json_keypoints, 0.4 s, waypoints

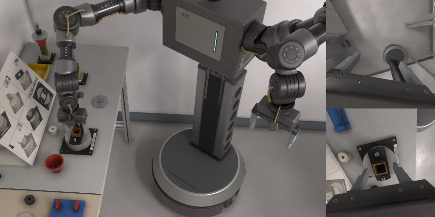R 581 -291 84, 0 0 -100, -54 84 0, 68. L 415 444 465, 0 0 -100, 0 -100 0, 110. Camera 1184 621 1413, -52 -39 -76, -60 80 0
{"right": {"points": [580.8, -291.2, 203.8, 604.7, -327.8, 83.8, 557.0, -254.2, 83.8]}, "left": {"points": [415.1, 444.1, 584.7, 415.2, 379.1, 464.7, 415.2, 509.1, 464.7]}}

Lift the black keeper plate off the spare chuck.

{"right": {"points": [581.1, -290.6, 183.5, 605.0, -327.6, 63.5, 556.8, -254.3, 63.4]}, "left": {"points": [415.8, 445.1, 584.0, 415.7, 380.1, 464.0, 415.9, 510.1, 464.0]}}
